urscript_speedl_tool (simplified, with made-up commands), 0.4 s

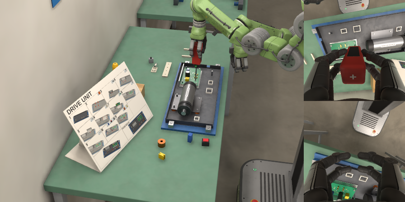R 421 1139 1747, 4 100 1, 15 0 -99, 14, tips 19 -15 131, 18 15 131, -18 15 130, -18 -15 131. L 207 1023 1722, 1 100 0, -37 0 -93, 33, tips 18 23 146, 18 -25 146, -18 -25 146, -18 26 146. Base. Camera 1246, -1 61 79, 100 2 0

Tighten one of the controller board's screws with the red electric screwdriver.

right: speedl(in_tool([0.000, 0.000, 0.000, 0.00, 0.00, 0.00]), a=5)
right: rq_move(225)
right: set_thumb([0.000, 0.000, 0.000])
right: set_index([0.000, 0.000, 0.000])
right: set_middle([0.000, 0.000, 0.000])
right: set_ring([0.000, 0.000, 0.000])
left: speedl(in_tool([0.007, 0.003, 0.010, 0.03, 0.02, 0.00]), a=5)
left: rq_move(219)
left: set_thumb([0.000, 0.000, 0.000])
left: set_index([0.000, 0.000, 0.000])
left: set_middle([0.000, 0.000, 0.000])
left: set_ring([0.000, 0.000, 0.000])
set_base([0.000, 0.000, 0.000])
